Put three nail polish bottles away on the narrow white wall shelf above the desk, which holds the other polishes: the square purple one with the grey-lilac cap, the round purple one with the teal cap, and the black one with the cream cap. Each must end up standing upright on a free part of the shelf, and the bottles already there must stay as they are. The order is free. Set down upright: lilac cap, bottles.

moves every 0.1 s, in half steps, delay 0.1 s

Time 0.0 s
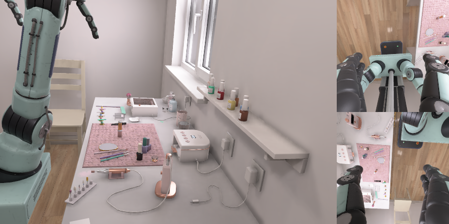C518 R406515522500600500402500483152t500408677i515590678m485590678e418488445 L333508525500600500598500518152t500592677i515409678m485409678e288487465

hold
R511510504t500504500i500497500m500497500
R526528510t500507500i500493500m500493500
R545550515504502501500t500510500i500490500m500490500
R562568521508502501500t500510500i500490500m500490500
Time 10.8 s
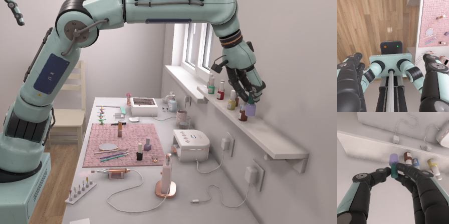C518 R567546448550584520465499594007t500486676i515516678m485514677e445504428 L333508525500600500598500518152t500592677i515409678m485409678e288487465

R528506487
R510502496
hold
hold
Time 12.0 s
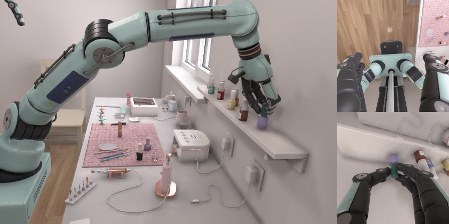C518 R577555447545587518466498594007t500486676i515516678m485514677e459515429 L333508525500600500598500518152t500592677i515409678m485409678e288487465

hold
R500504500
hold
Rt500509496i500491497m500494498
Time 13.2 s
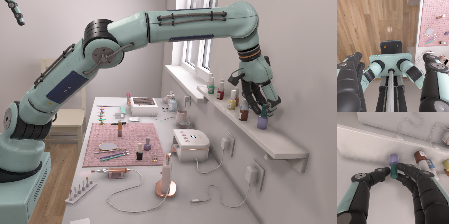C518 R577556447545587518466498594012t500482677i515518678m485517678e459515429 L333508525500600500598500518152t500592677i515409678m485409678e288487465

Rt500496500i500502500m500504500
Rm500501500
Rt500501500
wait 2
R491478497t500496500i500504500m500504500
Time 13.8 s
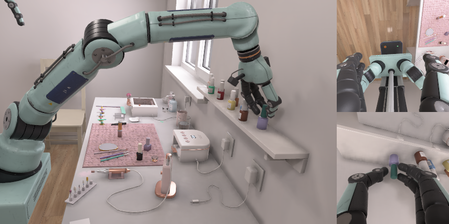C518 R577556447545587518466498594023t500477677i515522678m485522678e459515429 L333508525500600500598500518152t500592677i515409678m485409678e288487465

R481456497
R463442508i500503500
R447442525
R444462543e442442529
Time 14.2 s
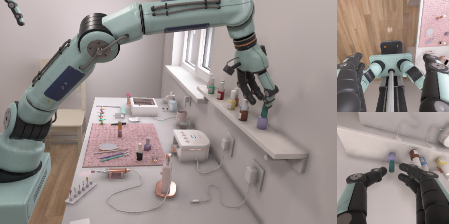C518 R571547448546587518466498594030t500473677i515525678m485526678e455512430 L333508525500600500598500518152t500592677i515409678m485409678e288487465

R448486555e441444538
R451500558e445452537
R456502554e450462530
R459502549e458472519
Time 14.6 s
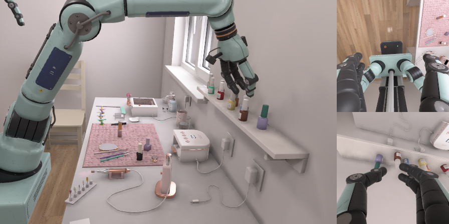C518 R560544459546587518466499594030t500473677i515525678m485526678e443500437 L333509525500600500598500518152t500592677i515409678m485409678e288487465

R459502547e464480504
R459506547e466486491
R459508549502498500500e469490483
R458510551e471492480
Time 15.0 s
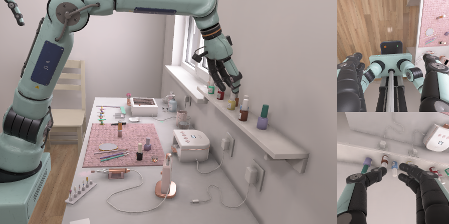C518 R552545469546587518466499594030t500473677i515525678m485526678e434495439 L333508525500600500598500518152t500592677i515409678m485409678e288487465

R453516558500498500500e471492482
R445526572e470490487
R438534579e468488491
R438540579500500500500e471490496
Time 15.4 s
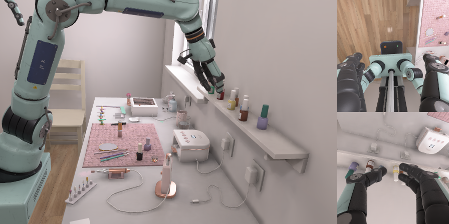C518 R543548481546587518465499594030t500473677i515525678m485526678e428493435 L333508525500600500598500518152t500592677i515409678m485409678e288487465

R439546576502498498500e476492500
R441550574e481494505
R441552574e487494510
R443552574500500500500
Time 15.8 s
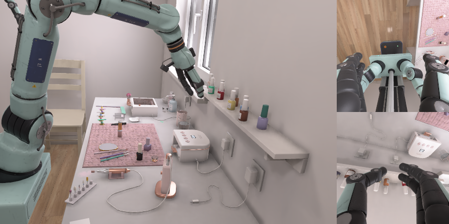C518 R528559499548586519464499593030t500473677i515525678m485526678e422491435 L333508525500600500598500518152t500592677i515409678m485409678e288487465

R443552574
R441554574500498498500
R441554574
R443554574
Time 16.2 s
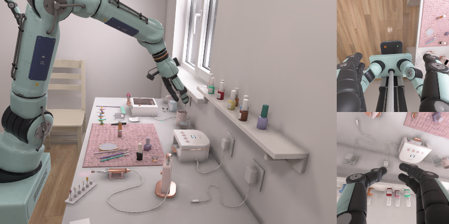C518 R515571515549585519464500593030t500473677i515525678m485526678e421489440 L333508525500600500598500518152t500592677i515409678m485409678e288487465

R443554574502498500500
R443554574
R441552574
R441552574500500498500
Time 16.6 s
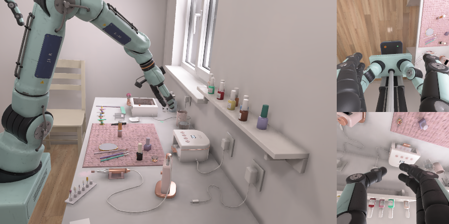C518 R503582531549585520463500593030t500473677i515525678m485526678e422489449 L333508525500600500598500518152t500592677i515409678m485409678e288487465

R443556572
R446562569502498498500
R450568565
R455576560
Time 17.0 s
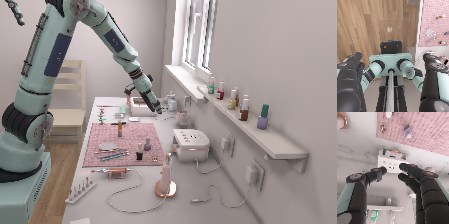C518 R493593544550584520463500593030t500473677i515525678m485526678e426489461 L333508525500600500598500518152t500592677i515409678m485409678e288487465

R461584549
R469592537
R479588524
R492574511
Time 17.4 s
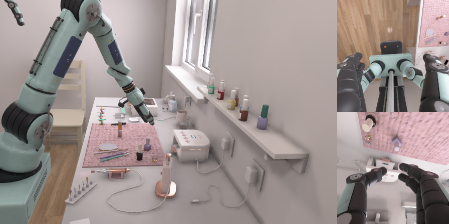C518 R484614556550584520463500593030t500473677i515525678m485526678e430493478 L333508525500600500598500518152t500592677i515409678m485409678e288487465

R498548502
R500522498
hold
hold
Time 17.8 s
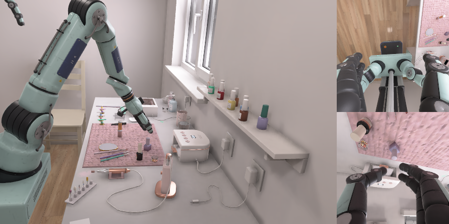C518 R483622557550584520463500593030t500473677i515525678m485526678e433497486 L333508525500600500598500518152t500592677i515409678m485409678e288487465

hold
hold
R500520500
R500544500
R500558500
